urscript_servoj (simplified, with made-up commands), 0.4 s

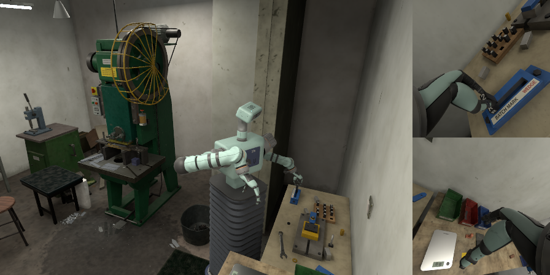R joints 74 92 -45 116 -122 95 -163, 429 -318 1374, 1 0 -100, 100 0 1, 81, tips 13 -10 103, 18 89 104, 3 90 105. L joints -54 21 35 115 64 -50 5, 71 543 957, 1 1 -100, -87 -49 -1, 5, tips 13 -26 105, 13 -50 106, 6 -38 53. Torso joints 444. Base. Camera 1184 -1066 2083, -78 51 -37, 55 83 0
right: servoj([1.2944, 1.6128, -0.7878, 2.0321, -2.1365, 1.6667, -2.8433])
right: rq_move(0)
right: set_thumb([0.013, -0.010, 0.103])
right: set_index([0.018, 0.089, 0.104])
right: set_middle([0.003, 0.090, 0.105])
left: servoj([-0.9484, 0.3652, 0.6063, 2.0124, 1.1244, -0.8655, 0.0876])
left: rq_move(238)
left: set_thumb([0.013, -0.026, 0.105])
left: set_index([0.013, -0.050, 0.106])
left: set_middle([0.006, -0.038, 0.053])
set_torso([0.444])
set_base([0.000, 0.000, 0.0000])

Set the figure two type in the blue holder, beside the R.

right: servoj([1.2941, 1.6135, -0.7874, 2.0319, -2.1356, 1.6663, -2.8437])
left: servoj([-0.9489, 0.3493, 0.6133, 2.0163, 1.1131, -0.8754, 0.1090])
left: rq_move(255)
left: set_thumb([0.014, -0.032, 0.103])
left: set_index([0.014, -0.044, 0.104])
left: set_middle([0.006, -0.038, 0.054])
set_base([0.000, 0.000, -0.0002])
